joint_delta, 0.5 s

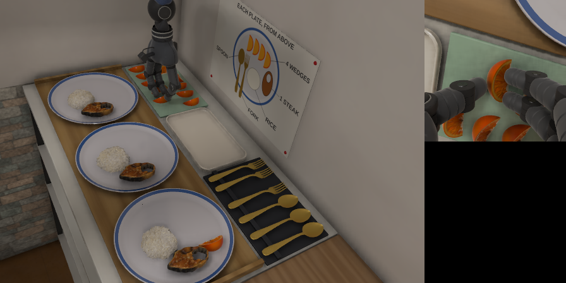R joints 87 31 -113 80 -70 -1 65, 842 -258 39, -3 -10 -99, 25 96 -10, 18, tips 0 -21 177, 15 20 178, -15 20 178. Torso joints 858. Base. Camera -2 -874 771, 67 34 -66, 54 -84 12

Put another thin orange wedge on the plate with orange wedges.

R501498489499511503496482t500507499i500495499m500495499 T501 B500500500
